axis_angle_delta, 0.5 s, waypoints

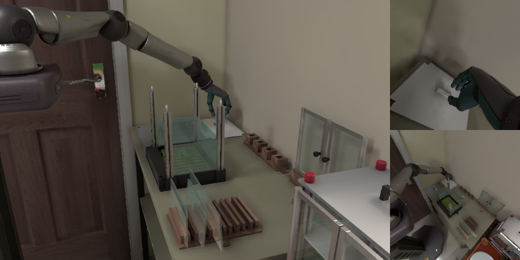R 735 334 71, 0 -1 -100, 100 0 0, 21, tips 15 29 124, 21 64 126, 4 65 125, -12 66 122, -27 68 109. Base. Camera 245 -941 506, 27 90 -35, 96 -29 -1

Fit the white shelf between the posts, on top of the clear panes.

position: -0.1 0.1 -3.9; rotation: 0.09 -0.19 -0.98 0.5; gripper: 2.1; thumb: 0.0 0.0 0.0; little: 0.0 0.0 0.0
base: 0.0 0.0 0.0
